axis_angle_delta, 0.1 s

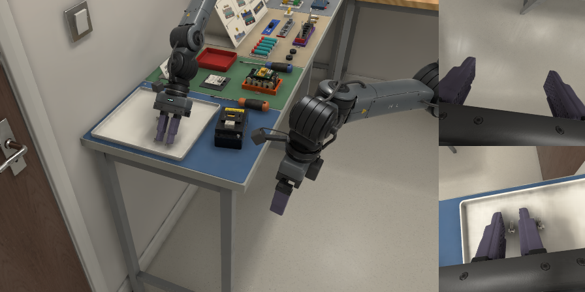R 584 -261 27, 54 35 -76, 54 -84 0, 22. L 500 146 109, 5 -14 -99, -89 -46 2, 94. Base. Camera 954 566 742, -43 -64 -64, -82 57 -1

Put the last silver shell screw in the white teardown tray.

right position: -0.1 0.0 1.2; rotation: -0.46 0.68 0.58 0.9
left position: 0.0 0.0 0.0
base: 0.0 0.0 0.0
